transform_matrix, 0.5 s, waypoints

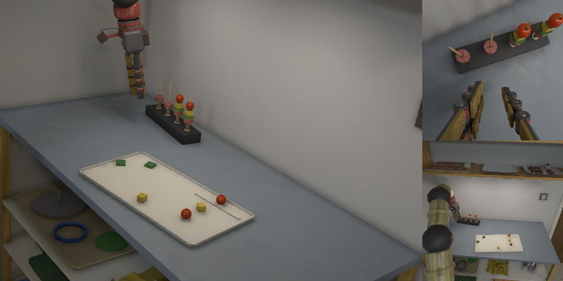R 711 363 107, 19 -9 -98, -17 -98 6, 32. Base. Camera 134 -1196 691, 43 81 -40, 90 -42 12
matrix: 0.968 -0.167 0.188 0.711 -0.152 -0.984 -0.090 0.363 0.200 0.058 -0.978 0.107; gripper: 0.032
base: 0.000 0.000 0.000

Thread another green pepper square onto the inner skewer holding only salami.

matrix: 0.919 0.391 0.058 0.673 0.393 -0.919 -0.036 0.179 0.039 0.056 -0.998 0.080
